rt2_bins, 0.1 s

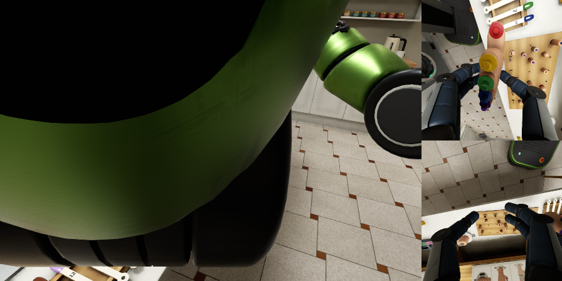R 482 -374 272, -1 0 -100, -31 95 0, 45, tips 0 -31 146, 12 31 147, -12 31 147. L 516 -130 197, -16 0 -99, 99 4 -16, 24, tips 0 20 145, 12 -22 146, -12 -21 146. Base. Camera 138 141 433, 64 -62 -46, -68 -73 4

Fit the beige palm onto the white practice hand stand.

0 128 128 128 128 128 128 164 128 128 128 128 128 128 128 128 128 128 128 128 128 128 128 237 128 128 128 128 128 128 128 128 128 128 128 128
